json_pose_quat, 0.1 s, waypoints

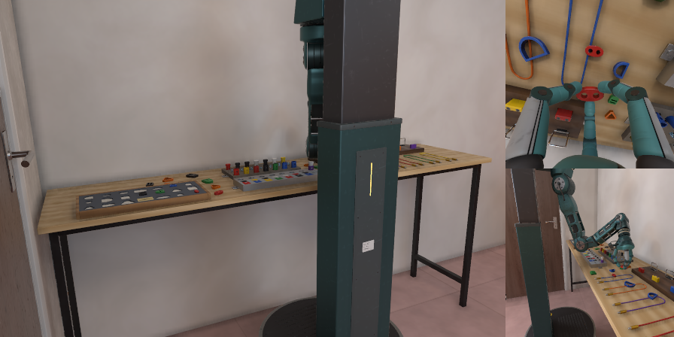R 333 -261 52, 3 -3 -100, 33 94 -2, 31, tips 0 -23 152, 21 12 152, -21 12 152. Base. Camera -1043 831 426, 87 -44 -24, -46 -89 -3
{"arm": {"position": [0.333, -0.261, 0.052], "rotation": [0.015, 0.168, 0.986, -0.010], "gripper": 0.031, "thumb": [0.000, -0.023, 0.152], "index": [0.021, 0.012, 0.152], "middle": [-0.021, 0.012, 0.152]}, "base": [0.000, 0.000, 0.000]}

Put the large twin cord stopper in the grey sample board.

{"arm": {"position": [0.347, -0.148, 0.080], "rotation": [0.050, -0.040, 0.997, -0.029], "gripper": 0.028, "thumb": [0.000, -0.023, 0.151], "index": [0.020, 0.011, 0.151], "middle": [-0.018, 0.011, 0.152]}}
